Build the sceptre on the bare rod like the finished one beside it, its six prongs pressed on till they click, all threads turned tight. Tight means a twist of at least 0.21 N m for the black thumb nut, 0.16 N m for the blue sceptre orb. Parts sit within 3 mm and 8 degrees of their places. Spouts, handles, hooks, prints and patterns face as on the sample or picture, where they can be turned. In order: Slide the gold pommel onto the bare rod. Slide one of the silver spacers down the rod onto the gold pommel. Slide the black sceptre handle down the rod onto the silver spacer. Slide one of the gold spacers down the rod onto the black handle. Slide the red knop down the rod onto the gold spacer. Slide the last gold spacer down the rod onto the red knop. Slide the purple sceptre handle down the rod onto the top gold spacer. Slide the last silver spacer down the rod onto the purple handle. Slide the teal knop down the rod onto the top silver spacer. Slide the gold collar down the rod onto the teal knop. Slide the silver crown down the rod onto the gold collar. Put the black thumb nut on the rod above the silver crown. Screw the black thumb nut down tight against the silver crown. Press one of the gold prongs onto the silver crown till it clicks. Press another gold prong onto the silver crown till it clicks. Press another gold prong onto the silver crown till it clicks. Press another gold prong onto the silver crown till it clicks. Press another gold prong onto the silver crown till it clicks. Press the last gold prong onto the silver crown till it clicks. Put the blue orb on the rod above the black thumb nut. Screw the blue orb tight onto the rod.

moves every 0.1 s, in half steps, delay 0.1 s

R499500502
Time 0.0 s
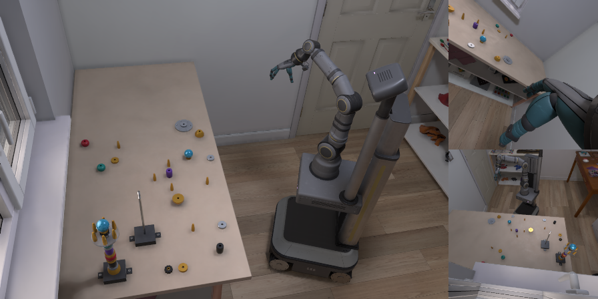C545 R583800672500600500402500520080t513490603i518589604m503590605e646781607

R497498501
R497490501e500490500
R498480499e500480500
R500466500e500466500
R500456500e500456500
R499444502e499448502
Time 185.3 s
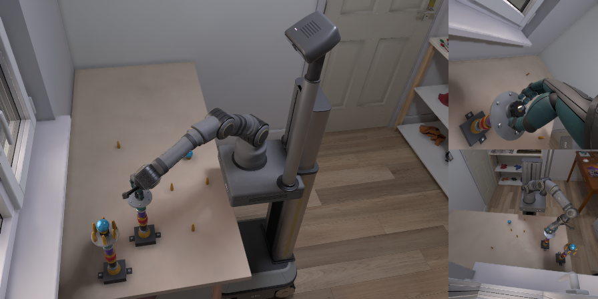C545 R438797487500600500448500585038t512514604i520565605m505565605e507740523

R501498503501366498500e553406591
R503498503501354498500
R503500503500352500500
R502500501498354499500
R502500501498360499500
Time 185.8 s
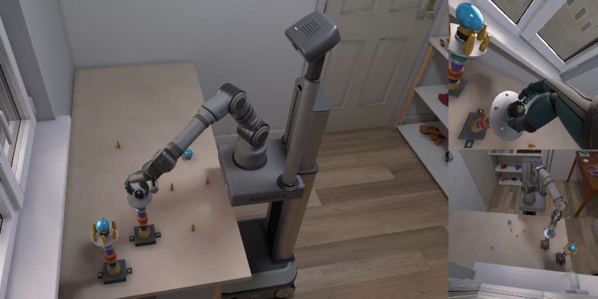C545 R438797487501600501402501519038t512514604i520565605m505565605e515727537

R499498502498366499500
R497498503497372501500
R495496502497374501500
R495496502497370501500
R494494500496362500500
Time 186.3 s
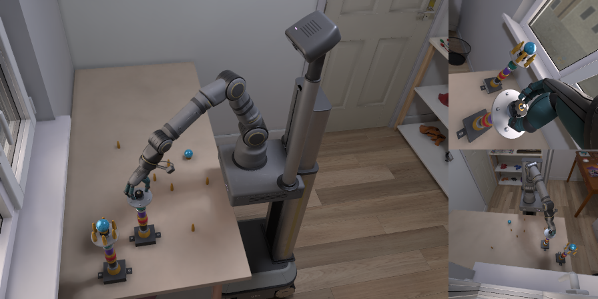C545 R438798488501600503429503429038t512514604i520565605m505565605e512724553

R496492500494356498500
R496492500493352497500t500502500i500499500m500499500
R496492500494352498500t500506500i500496500m500495500
R497496503494354498500
R498500504496386498500i500496500m500495500
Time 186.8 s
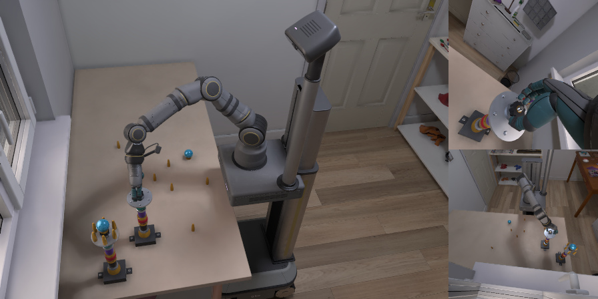C545 R438796487499600501509502400032t513517604i520563605m505562605e495736562

R500504504499430497500t500499500i500496500m500495500
R500502504i500496500m500495500
R501500503501494498500i500496500m500495500
R499498502500534500500i500496500m500501500
R499498502500580500500t500504500i499500500m500498499e545438549
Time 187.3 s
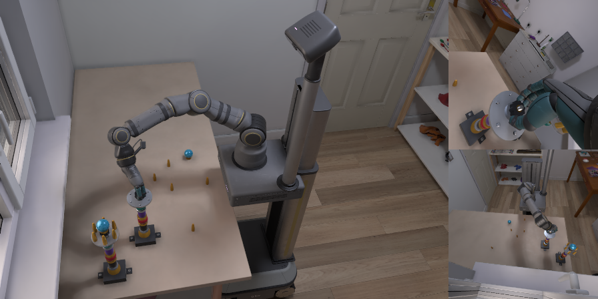C545 R438797487500600500547500412027t512517604i521558605m505557606e485748556

R498498504500620500500t501510498i499498499m500496498
R501500503500640500500t501515497i499495499m500493498
R501502503500648500500t502515496i499494498m500493497
R501502503500650500500t502515496i499493498m500492497
R501502503499646502500t503515496
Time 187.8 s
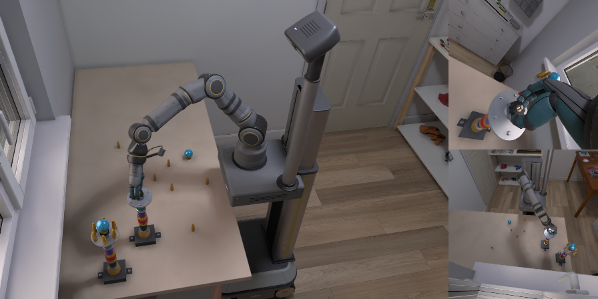C545 R438797487501600502462502407022t511521604i520556605m505555604e502729560

R501500503497638501500m500492498
R501498503497632503500
R502498501497630503500
R500498500498632504500
R500498500498638504500
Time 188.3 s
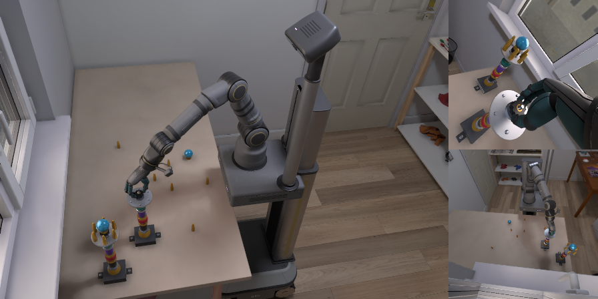C545 R438797488502600501407502463022t511521604i520557605m505556605e516723548

R500498500500644504500
R498498499500648504500
R498498499501650503500
R498498499501652503500
R500498500501642503500t503511498i499495499m500494498
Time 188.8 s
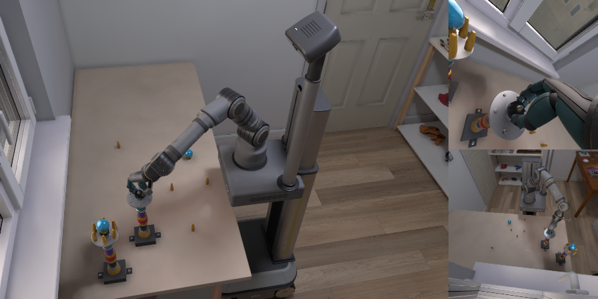C545 R438797488501600499422501562022t511520604i520556605m505555605e512732529

R500500500501602503500t501503500i500499500m500498500
Rt501500500i500501500m500501500
Rt501499500i500502500m500501500
Rt501499500i500503500m500502500
Rt501498500i500503500m500502500
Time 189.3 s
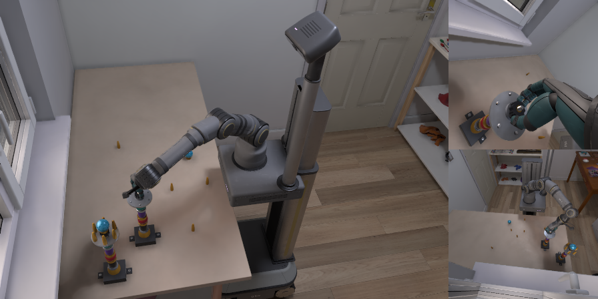C545 R438797487500600500456500590026t510518604i520558605m505557606e507742521

Rt501495500i500505500m500508499
Rt501495500i500505500
Rt501497500m500505500
R499498502500494500500
R499498502500456500500
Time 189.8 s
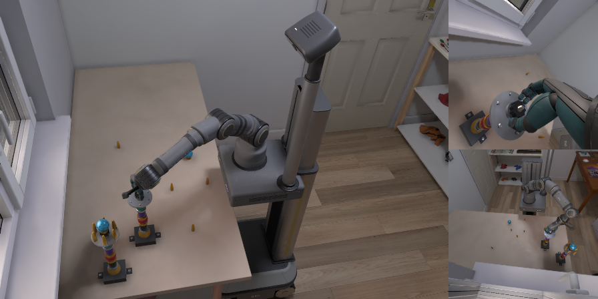C545 R438797487500600500456500590038t512514604i520564605m505565605e506742521

R499498502500414500500
R499498502500376500500
R501498503500358500500
R501498503500352500500i500501500
R504500502500352500500
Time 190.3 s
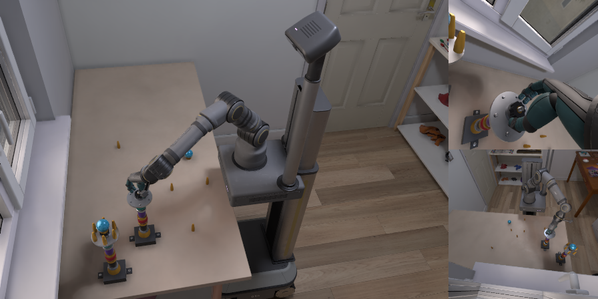C545 R437797487500600500412500547038t512514604i520564605m505565605e513731530

R502500501500358500500
R501500503498364499500
R499498502498370499500
R497498503497372501500e456502575
R495498502497372501500
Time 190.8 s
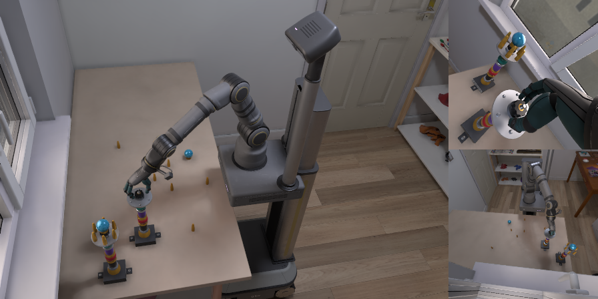C545 R439797487502600501410502457039t512514604i520565605m505565605e518723546

R493496501497366501500
R494492500496360500500
R496490500494354498500
R496490500493350497500t501504501i500496501m500495500
R497494503495350496500t501505501
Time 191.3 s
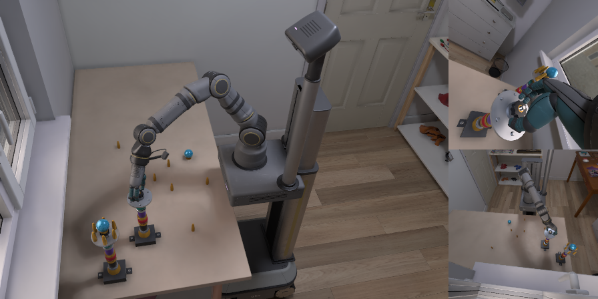C545 R438797487499600503479503402038t512514604i520565605m505565605e502730560

R497498503495368496500t500505500i500496500m500495500
R498502506497410497500t500505500i500494500m500495500
R498502504498452499500t500505500i500494500m500495500
Rt500500499i500495500m500495500
R501500503500512500500t500502499i500498499m500499499
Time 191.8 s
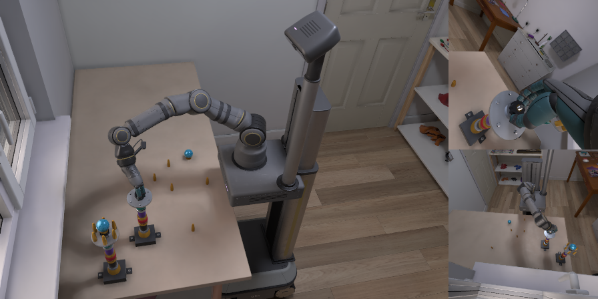C545 R438797487500600500547500412025t513519605i520558606m505557606e485748556

R499500502500556500500t500509498i499496499m500497499
R499498502500600500500t501516496i499494498m500495497
R501498503500632500500t501518495i499492498m500493497
R501500503500644500500
R501500503500648500500t502515496i499494498
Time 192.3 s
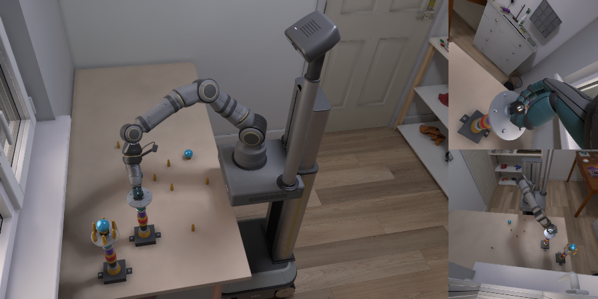C545 R438797487500600501490501400023t512521604i520556605m506557605e497734562

R499500502500646500500t503516496i499493498m499493498
R499500502499640502500m499492498
R499498502499632502500
R499498502499628502500
R499498502499628502500
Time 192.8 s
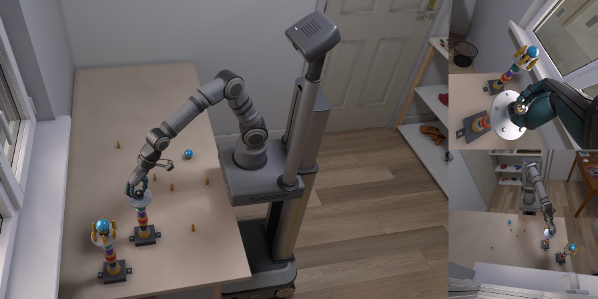C545 R438797487502600501415502448023t512522604i520557605m505557605e516723549

R497498501499634502500
R497498501500640504500
R497498501503646503500
R497498501505650504500
R497498501504650502500
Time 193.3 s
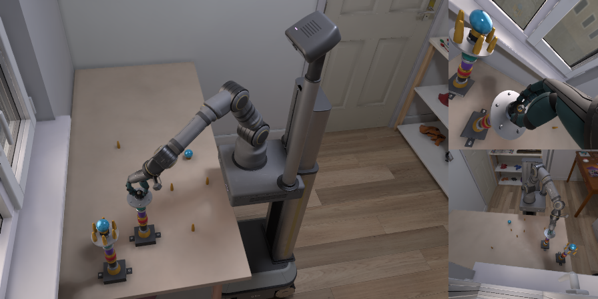C545 R438797487502600499407502537023t512521604i520556605m505557605e516727534

R499498502504650502500
R500498500504622502500t501508498i499497499m500497499
R500500500504578502500t501500500i500501500m500501500
R502500501502536501500t501500500i500502500m500501500
Rt501499500i500502500m500502500
